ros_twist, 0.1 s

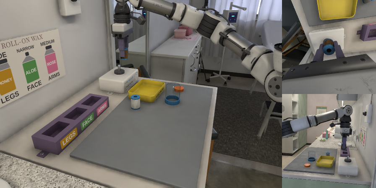R 825 74 158, 1 -1 -100, -37 93 -1, 32. Base. Camera 240 720 385, 55 -71 -43, -79 -61 0

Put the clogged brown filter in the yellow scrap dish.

twist: {linear: {x: -0.207, y: 0.016, z: -0.104}, angular: {x: 0.00, y: 0.00, z: 0.00}}
gripper: {position: 0.000}
cmd_vel: {linear: {x: 0.000, y: 0.000}, angular: {z: 0.00}}
